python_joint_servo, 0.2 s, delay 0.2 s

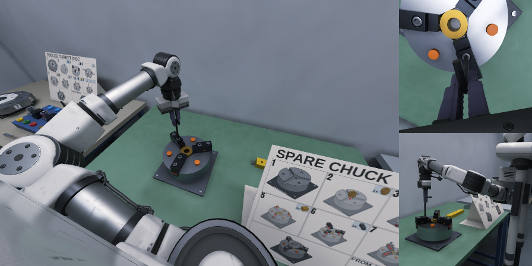R joints -90 105 75 103 72 101 -68, 619 276 255, 0 0 -100, -78 63 0, 8. Torso joints 668. Base. Camera 246 29 613, 67 25 -70, 35 -94 0
arm.servo_j([-1.574, 1.834, 1.308, 1.802, 1.250, 1.757, -1.181])
arm.gripper.move(0.008)
torso.move(0.668)
base.move(0.000, 0.000, 0.000)

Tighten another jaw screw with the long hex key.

arm.servo_j([-1.578, 1.831, 1.308, 1.797, 1.254, 1.761, -0.221])
arm.gripper.move(0.000)
